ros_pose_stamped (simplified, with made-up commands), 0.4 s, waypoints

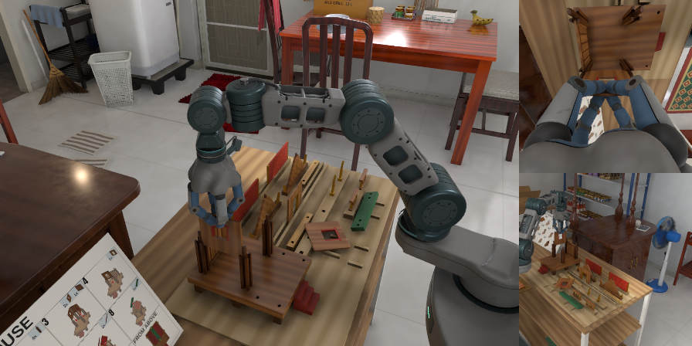R 645 132 268, 0 0 -100, -63 77 0, 7, tips 0 -13 157, 13 0 156, 0 13 157, -14 0 157. Base. Camera 290 747 870, 31 -76 -57, -93 -37 -2
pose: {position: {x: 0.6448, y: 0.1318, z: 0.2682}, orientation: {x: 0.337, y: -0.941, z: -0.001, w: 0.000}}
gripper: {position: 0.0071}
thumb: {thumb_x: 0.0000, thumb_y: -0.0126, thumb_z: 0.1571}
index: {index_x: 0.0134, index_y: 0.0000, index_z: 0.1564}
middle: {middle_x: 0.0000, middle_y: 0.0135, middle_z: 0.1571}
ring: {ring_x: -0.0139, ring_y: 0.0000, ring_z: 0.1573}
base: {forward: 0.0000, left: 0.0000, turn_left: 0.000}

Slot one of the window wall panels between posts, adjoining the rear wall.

pose: {position: {x: 0.6448, y: 0.1318, z: 0.2082}, orientation: {x: 0.348, y: -0.938, z: -0.002, w: -0.002}}
gripper: {position: 0.0000}
thumb: {thumb_x: -0.0010, thumb_y: 0.0023, thumb_z: 0.1491}
index: {index_x: -0.0056, index_y: -0.0010, index_z: 0.1453}
middle: {middle_x: -0.0020, middle_y: -0.0085, middle_z: 0.1441}
ring: {ring_x: 0.0090, ring_y: -0.0010, ring_z: 0.1433}
base: {forward: 0.0001, left: 0.0000, turn_left: 0.001}
